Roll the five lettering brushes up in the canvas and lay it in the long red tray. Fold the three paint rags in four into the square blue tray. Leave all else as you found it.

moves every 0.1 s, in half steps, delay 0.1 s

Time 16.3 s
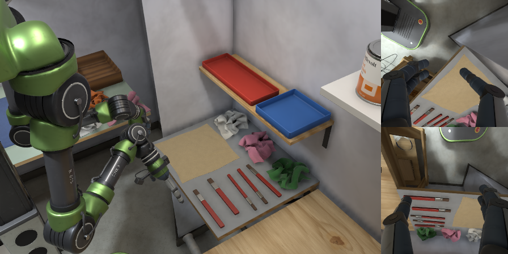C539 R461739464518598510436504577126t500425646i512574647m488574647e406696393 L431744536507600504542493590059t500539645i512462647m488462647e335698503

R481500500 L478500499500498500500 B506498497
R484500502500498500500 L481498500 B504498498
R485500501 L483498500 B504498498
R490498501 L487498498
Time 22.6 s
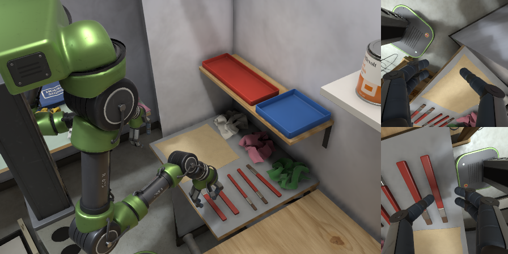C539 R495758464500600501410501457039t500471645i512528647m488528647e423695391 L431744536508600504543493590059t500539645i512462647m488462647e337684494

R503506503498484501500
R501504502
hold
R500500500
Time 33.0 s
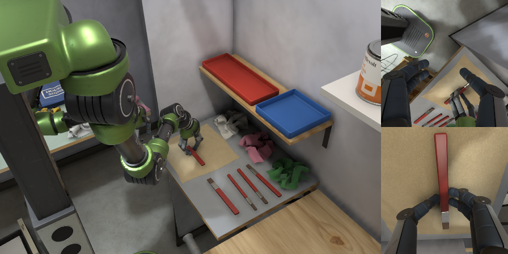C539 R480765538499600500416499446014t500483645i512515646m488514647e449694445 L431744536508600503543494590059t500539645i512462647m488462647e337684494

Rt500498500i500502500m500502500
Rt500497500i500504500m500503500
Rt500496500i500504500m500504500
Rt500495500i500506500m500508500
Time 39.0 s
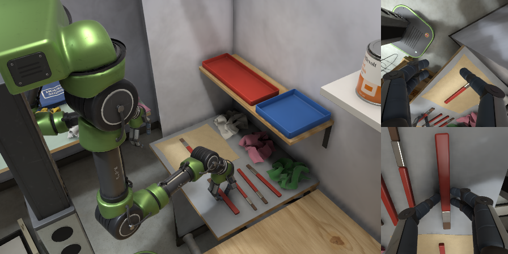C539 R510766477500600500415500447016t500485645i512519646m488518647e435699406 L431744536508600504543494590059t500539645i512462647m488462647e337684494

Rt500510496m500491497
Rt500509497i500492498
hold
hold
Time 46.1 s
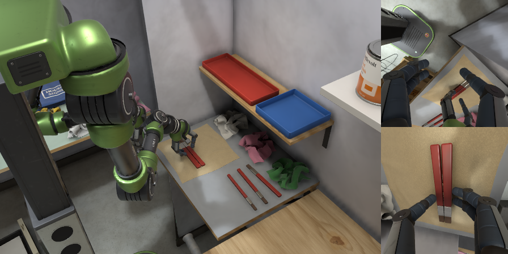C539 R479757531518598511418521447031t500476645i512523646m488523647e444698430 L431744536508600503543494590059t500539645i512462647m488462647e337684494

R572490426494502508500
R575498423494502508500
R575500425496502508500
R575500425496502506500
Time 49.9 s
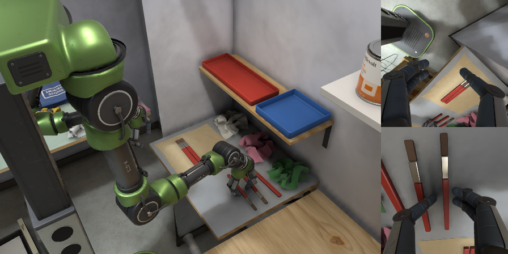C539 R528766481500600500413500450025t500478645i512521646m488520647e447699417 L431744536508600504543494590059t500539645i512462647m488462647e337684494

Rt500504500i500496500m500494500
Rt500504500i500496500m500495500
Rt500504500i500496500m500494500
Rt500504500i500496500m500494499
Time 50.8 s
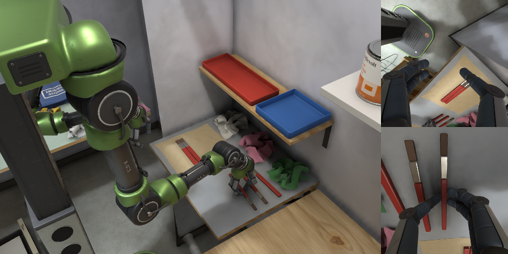C539 R528766481500600500413500450011t500484646i512513647m488511647e447699417 L431744536508600504543494590059t500539645i512462647m488462647e337684494

Rt500510497i500495498m500494498
Rt500509497m500493498
Ri500494498
Rm500492497
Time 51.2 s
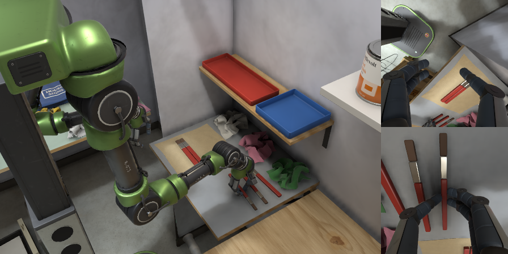C539 R528766481500600500413500450008t500487645i512513646m488511647e447699417 L431744536508600504543494590059t500539645i512462647m488462647e337684494

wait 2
R496482501
R491464505501502502500
R479446518
R464444532
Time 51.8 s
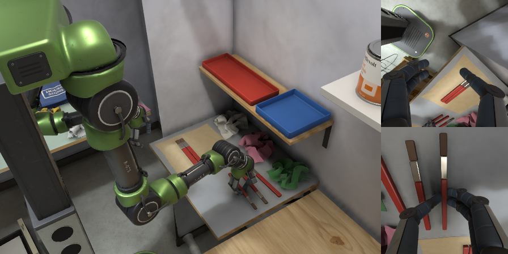C539 R528763481500600500413500451008t500487645i512513646m488511647e447699417 L432744536508600504543494590059t500539645i512462647m488462647e337684494

R449456548
R440474559500498500500
R435488567
R433496570500496500500
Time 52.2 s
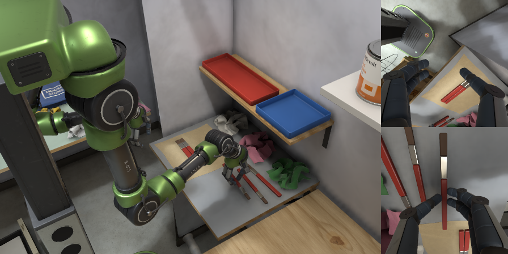C539 R520756489500600500413500451008t500487645i512513646m488511647e446699417 L431744536508600504543494590059t500539645i512462647m488462647e337684494

R433496570
R433498570
R431496571501498502500
R431498569
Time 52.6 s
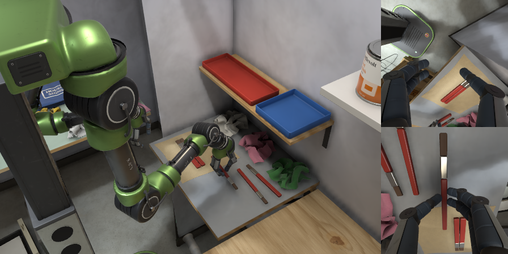C539 R509756500500600500414500449008t500487645i512513646m488511647e447699420 L431744536508600504543494590059t500539645i512462647m488462647e337684494

R431496569
R433498568500498500500
R433496570500496500500
R433496570
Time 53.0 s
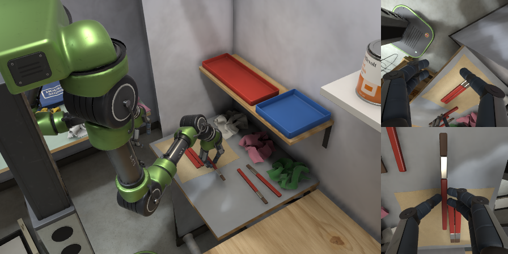C539 R499756512500600500414500449008t500487645i512513646m488511647e448699425 L431744536508600504543494590059t500539645i512462647m488462647e337684494

R433496568
R431496569
R431496569503498501500
R433498568
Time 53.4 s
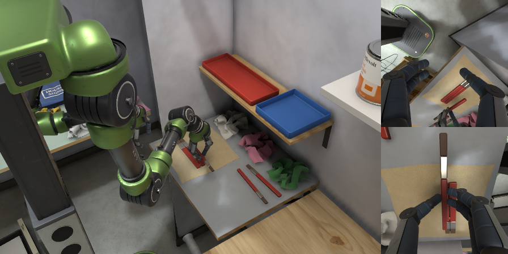C539 R488755523500600499415500447008t500487645i512513646m488511647e448697432 L431744536508600504543494590059t500539645i512462647m488462647e337684494

R440508564500496500500
R445520555500498500500
R461530539
R474534524
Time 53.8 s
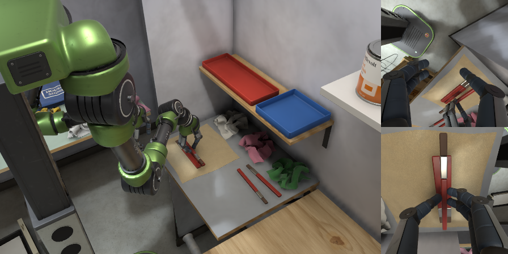C539 R478757533500600499416500446008t500487645i512513646m488511647e447696440 L431744536508600504543494590059t500539645i512462647m488462647e337684494

R489526510
R494514502
hold
hold
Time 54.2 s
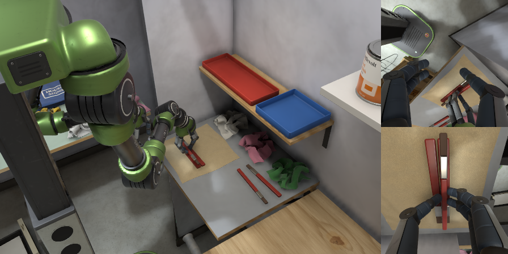C539 R476761536500600500416500446008t500487645i512513646m488511647e447695442 L431744536508600503543494590059t500539645i512462647m488462647e337684494

hold
hold
R499500498500498500500
R499502498500496500500
R501504497
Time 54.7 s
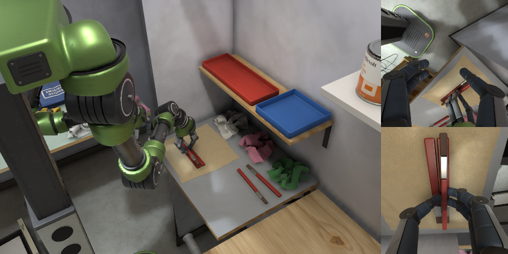C539 R476761536500600500416500445008t500487645i512513646m488511647e447695441 L431744536508600503543494590059t500539645i512462647m488462647e337684494

R501504497502494499500
R501504497
R499504496
R499504496500498500500
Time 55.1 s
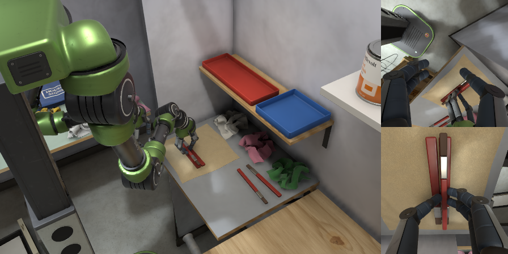C539 R476762536500600500418500443008t500487645i512513646m488511647e447695441 L431744536508600503543494590059t500539645i512462647m488462647e337684494

R499504496500498500500
R499504498
R499504498
R499504498t500507497i500493497
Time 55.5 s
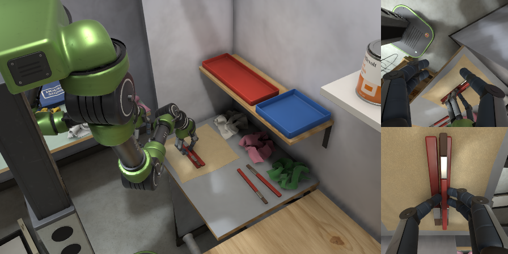C539 R476763535500600500418500443008t500487645i512513646m488511647e447695441 L431744536508600503543494590059t500539645i512462647m488462647e337684494

hold
hold
hold
Rt500504499i500497499m500496499
Rt500501500i500500501m500500501
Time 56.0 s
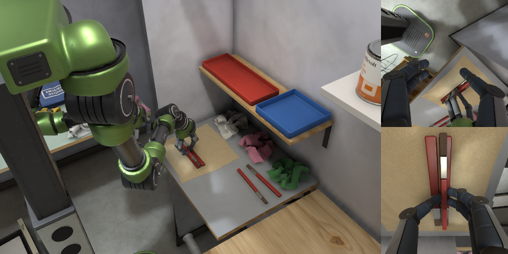C539 R476763535500600500418500443009t500486645i512513646m488511647e447695441 L431744536508600504543494590059t500539645i512462647m488462647e337684494

Rt500498500i500502500m500502500
Rt500497500i500503500m500503500
Rt500496500i500504500m500504500
Rt500497500i500503500
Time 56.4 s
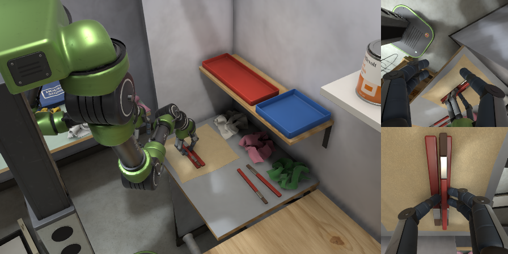C539 R476763536500600500418500443014t500484645i512516647m488514647e447695441 L431744536508600504543494590059t500539645i512462647m488462647e337684494

Rt500497500i500501500m500502500
Rt500497500
hold
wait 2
R501480497t500492501i500505500m500508500
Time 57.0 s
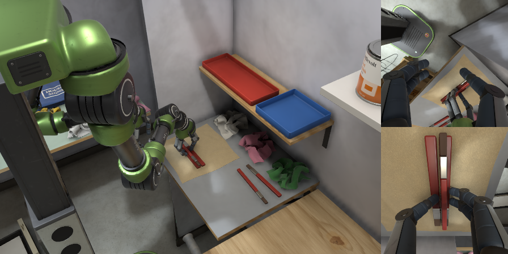C539 R476763535500600500418500443018t500481645i512517647m488515647e447695441 L431744536508600504543494590059t500539645i512462647m488462647e337684494

R506462492t500491501i500506500
R522448479t500495501
R541450465500502500500t500500499
R559466450t500502500
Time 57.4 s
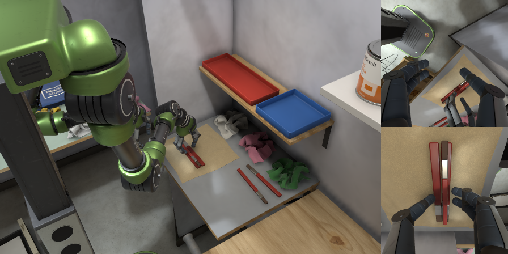C539 R479757533500600500418500443032t500474646i512523647m488523647e448696438 L431744536508600503543494590059t500539645i512462647m488462647e337684494

R569482444500504500500
R576494438
R578500439500504500500
R579502436
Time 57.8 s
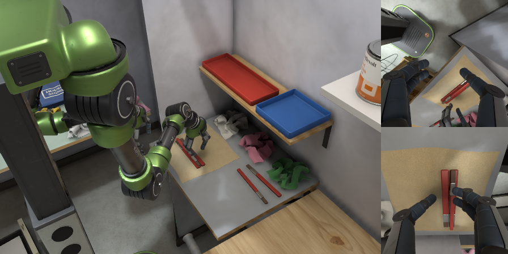C539 R490755524500600500417500444031t500476646i512523647m488523647e449697432 L431744536508600503543494590059t500539645i512462647m488462647e337684494

R579502436
R577502437499504498500
R577502437
R577502437499504498500
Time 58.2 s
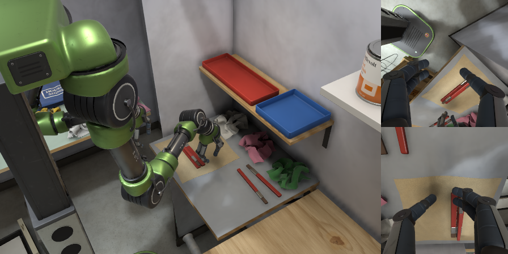C539 R503755515500600500416500446031t500476646i512523647m488523647e450698428 L431744536508600503543494590059t500539645i512462647m488462647e337684494

R577504437500504500500
R579504436
R579502436500504500500
R577502437
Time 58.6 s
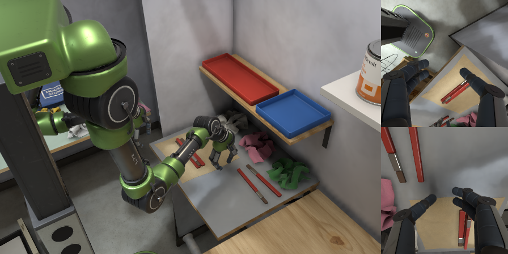C539 R518756503499600500415500448031t500476646i512523647m488523647e451698425 L431744536508600504543494590059t500539645i512462647m488462647e337684494

R577502437499504498500
R577502437
R578502439499504498500
R573508443
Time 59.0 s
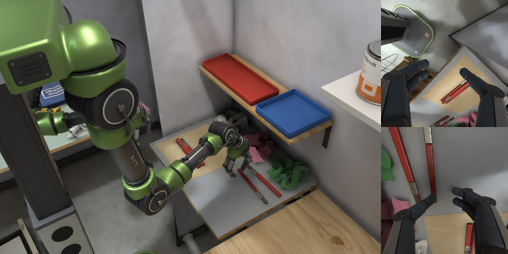C539 R530757494500600500414500449031t500476646i512523647m488523647e453698424 L431744536508600504543494590059t500539645i512462647m488462647e337684494

R566516447
R550526461500502500500
R534530475
R519524487
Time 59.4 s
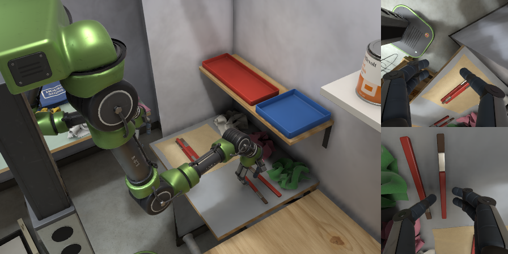C539 R538760488499600500413500450031t500476646i512523647m488523647e456698425 L432744536508600504543494590059t500539645i512462647m488462647e337684494

hold
R501504497
hold
hold
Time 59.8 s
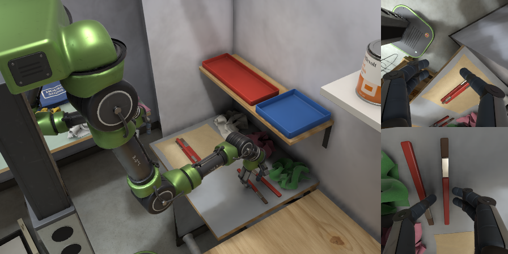C539 R539762487500600500413500450031t500476646i512523647m488523647e457698425 L432744536508600504543494590059t500539645i512462647m488462647e337684494

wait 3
R497498499
hold
hold
R497504499
R496508499
R496512499
R496514501
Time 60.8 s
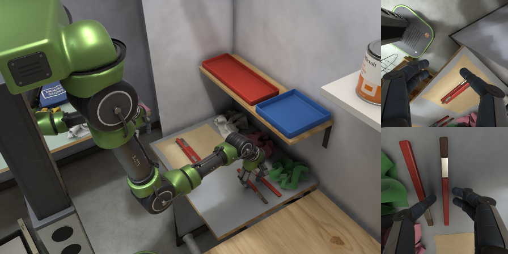C539 R539763487500600500413500450031t500476646i512523647m488523647e457698425 L432744536508600504543494590059t500539645i512462647m488462647e337684494

R498514501
R498514501
R497510499499500498500
hold
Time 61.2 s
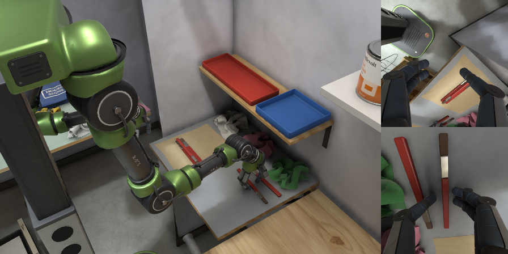C539 R539766488500600500413500450031t500476646i512523647m488523647e457698425 L432744536508600504543494590059t500539645i512462647m488462647e337684494

hold
hold
Rt500505500i500496500m500495500
R499498498t500506500i500495500m500494500
Rt500506500i500495500m500494500
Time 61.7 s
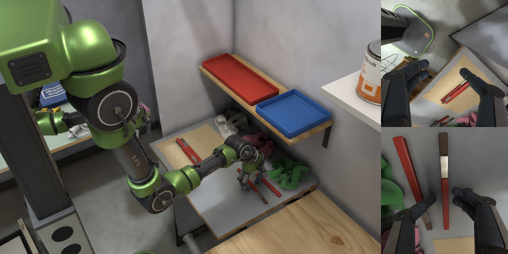C539 R539766488500600500413500450026t500478646i512521647m488521647e457698425 L431744536508600504543494590059t500539645i512462647m488462647e337684494

Rt500506500i500495500m500494500
Rt500506500i500495500m500494500
Rt500506500i500495500m500494500
Rt500506500i500495500m500494500
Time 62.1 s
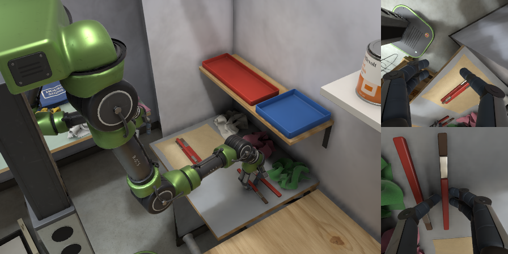C539 R539766488500600500413500450013t500485646i512516647m488514647e457698425 L432744536508600504543494590059t500539645i512462647m488462647e337684494

Rt500503499i500499499m500498499
Rt500506497i500496498m500495497
Rt500509495i500494497m500493496
Ri500493498m500492497
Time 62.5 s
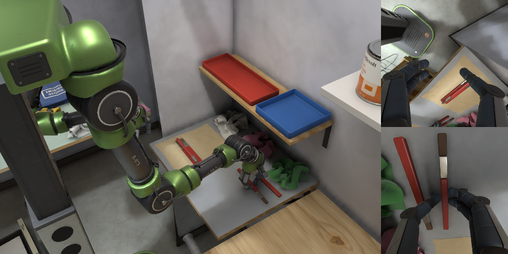C539 R539766488500600500413500450011t500486646i512515647m488514647e457698425 L431744536508600504543494590059t500539645i512462647m488462647e337684494

hold
hold
R492482501i500493497
R484464503
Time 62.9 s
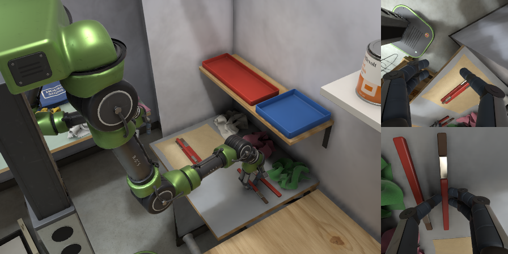C539 R539765488500600500413500450010t500487645i512515647m488514647e457698425 L432744536508600504543494590059t500539645i512462647m488462647e337684494

R469448513501500502500
R455444524499500504500
R442456541498498507500
R433472555496498508500
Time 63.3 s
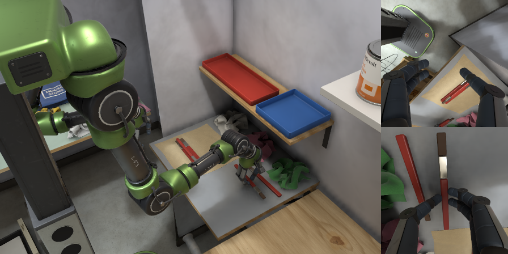C539 R534758490499600500413499450010t500487645i512514646m488513647e454698424 L432744536508600504543494590059t500539645i512462647m488462647e337684494

R429486563496498508500
R428492566495498510500
R428494566495496510500
R428496566495496510500
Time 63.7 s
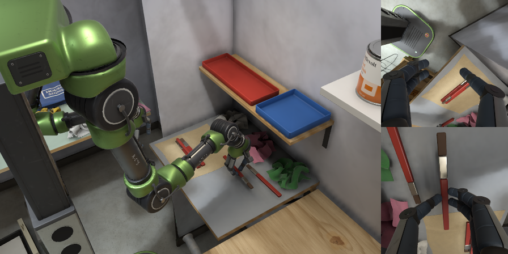C539 R523756500495600497414494449010t500487645i512514646m488513647e454698428 L431744536508600504543494590059t500539645i512462647m488462647e337684494

R425496564495496510500
R425496564495498510500
R425494564495498510500
R426494566497498510500
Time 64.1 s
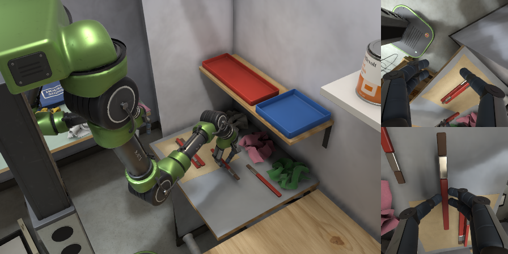C539 R509755512489599493416487448010t500487645i512514646m488513647e455697433 L431744536508600504543494590059t500539645i512462647m488462647e337684494

R428494566497498510500
R428496566497498510500
R428496566495496510500
R426496566495496510500
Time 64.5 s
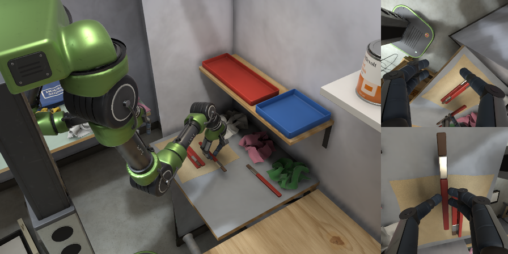C539 R499755521485598492417482447010t500487645i512514646m488513647e455695440 L431744536508600504543494590059t500539645i512462647m488462647e337684494

R426494566494496508500
R427498564496498508500
R433508557496498508500
R443522548498498507500
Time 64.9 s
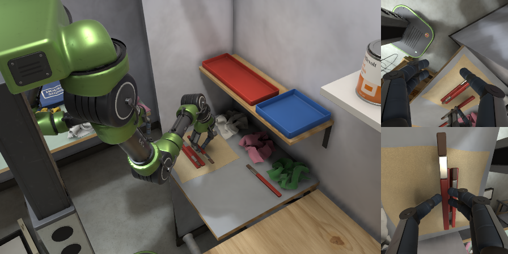C539 R486755533480597488419476446010t500487645i512514646m488513647e455692449 L431744536508600504543494590059t500539645i512462647m488462647e337684494

R457532534
R471536519
R485526505
R494514500
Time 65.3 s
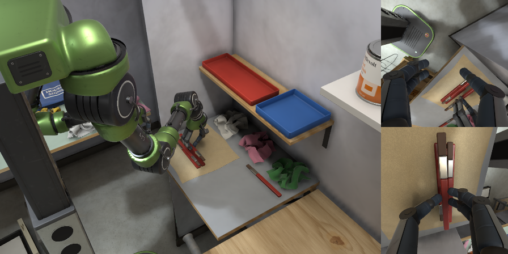C539 R480759538478597487420474446010t500487645i512514646m488513647e454690453 L431744536508600503543494590059t500539645i512462647m488462647e337684494

hold
hold
hold
hold
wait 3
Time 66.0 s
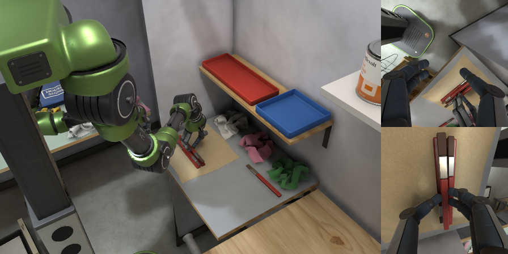C539 R480761538478597487420475446010t500487645i512514646m488513647e454690453 L431744536508600503543494590059t500539645i512462647m488462647e337684494

Rt500507498m500491497
hold
hold
hold
R499500496500502500500
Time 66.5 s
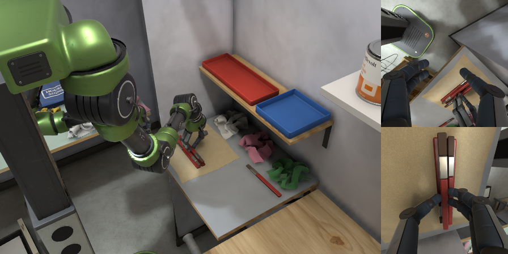C539 R480761538478597487420475446010t500486646i512514646m488513647e454690453 L431744536508600503543494590059t500539645i512462647m488462647e337684494

R499502496
R499504496498502501500
R499506496
R499504498
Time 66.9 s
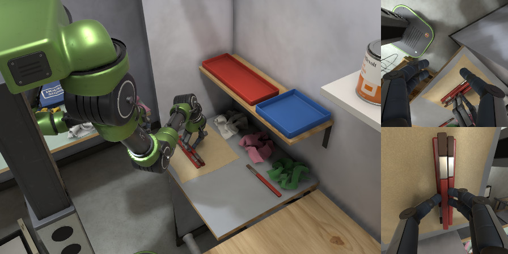C539 R480761538478597487420474447010t500486646i512514646m488513647e454690454 L431744536508600503543494590059t500539645i512462647m488462647e337684494

R499504498
hold
R499498498
hold
hold
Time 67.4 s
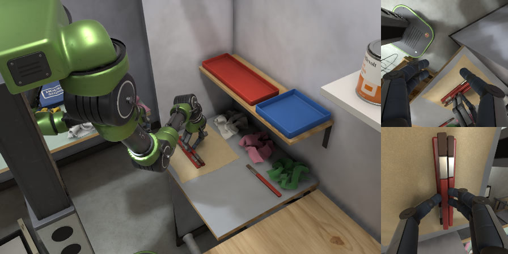C539 R480762538477596487420474447010t500486646i512514646m488513647e455689454 L431744536508600504543494590059t500539645i512462647m488462647e337684494

hold
hold
hold
Ri500495498m500494497
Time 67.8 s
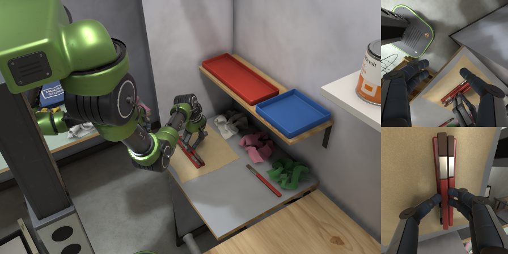C539 R480762538477596487420474447010t500486646i512514646m488513647e455689454 L431744536508600503543494590059t500539645i512462647m488462647e337684494

Rt500503499i500498499m500497499
Rt500499500i500501500m500501500
Rt500498500i500502500m500502500
Rt500497500i500503500m500503500
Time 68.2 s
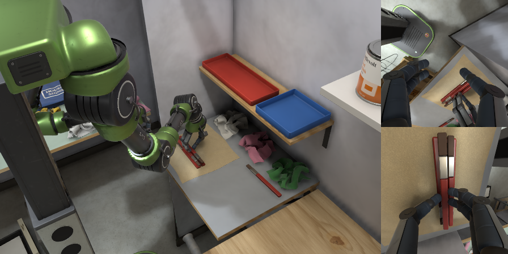C539 R480762538477596487420474447013t500485646i512515646m488514647e454689454 L431744536508600503543494590059t500539645i512462647m488462647e337684494

Rt500497500i500503500m500503500
Rt500497500i500501500m500503500
hold
hold
hold
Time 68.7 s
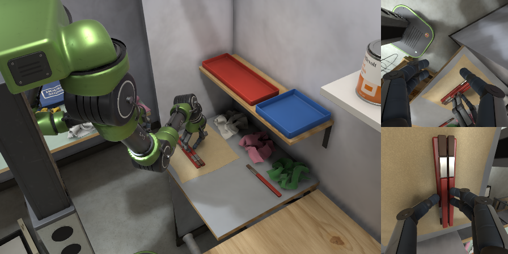C539 R480762538477596487420474447020t500481646i512518646m488518647e454689454 L431744536508600503543494590059t500539645i512462647m488462647e337684494

R505480496501500497500t500496500i500504501m500504500
R510464492502502495500
R529454481506502492500i500504500
R549460466505502490500
R566474453507502489500
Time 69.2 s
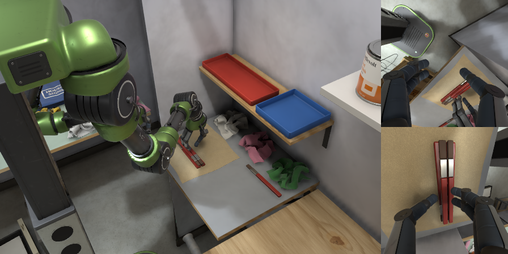C539 R484756536481598489418478447027t500477646i512521647m488521647e454691451 L431744536508600503543494590059t500539645i512462647m488462647e337684494

R576490446505502490500
R579500443505500490500
R581504442505500490500
R581506440505500490500
